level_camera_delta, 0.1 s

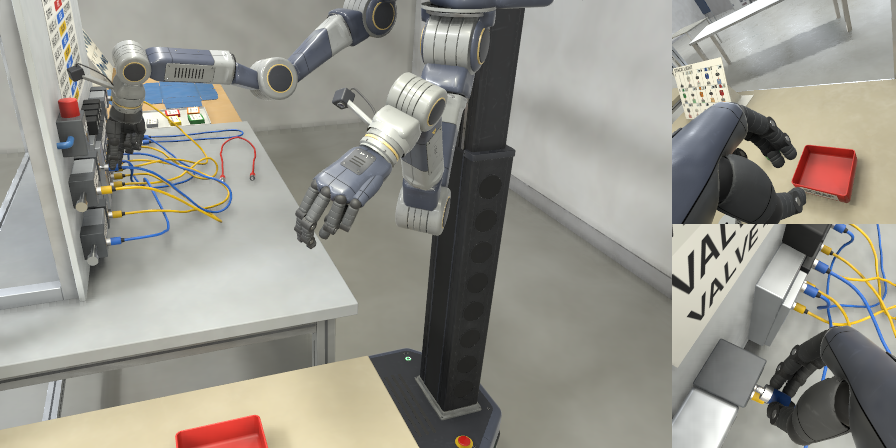R -482 462 1204, -16 92 -37, -29 31 91, 10, tips 15 36 124, 23 61 125, 6 60 124, -10 43 56, -22 42 51. L -25 390 746, -33 94 -2, 55 21 81, 27, tips 15 -26 124, 23 -68 125, 6 -68 126, -10 -41 66, -22 -39 60. Base. Camera 1492, 0 45 89, 100 -1 0

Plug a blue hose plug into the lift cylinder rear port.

R497496501500500500490t502514495i500494498m500492497r500500500l501499500 L500500500 B500500500
